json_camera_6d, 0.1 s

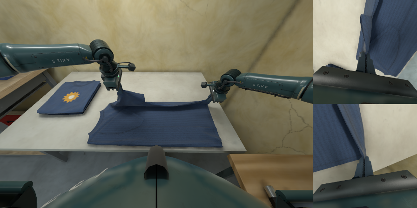R 323 -23 643, -1 44 90, 0 -90 44, 3. L -181 -68 527, 0 49 87, 1 87 -49, 3. Base. Head 0 46. Camera 1307, 0 -70 -72
{"right": {"position": [0.323, -0.023, 0.643], "rotation": [-1.000, -0.004, -0.007, 0.001, -0.899, 0.439], "gripper": 0.003}, "left": {"position": [-0.181, -0.068, 0.527], "rotation": [1.000, -0.009, 0.008, 0.011, 0.869, -0.494], "gripper": 0.003}, "base": [0.000, 0.000, 0.000], "head": [0.001, 0.799]}

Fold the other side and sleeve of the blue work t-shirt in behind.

{"right": {"position": [0.323, -0.018, 0.640], "rotation": [-1.000, 0.003, -0.013, -0.008, -0.924, 0.383], "gripper": 0.000}, "left": {"position": [-0.182, -0.045, 0.520], "rotation": [1.000, -0.009, 0.007, 0.011, 0.890, -0.456], "gripper": 0.000}, "base": [0.000, 0.000, 0.000], "head": [0.001, 0.797]}
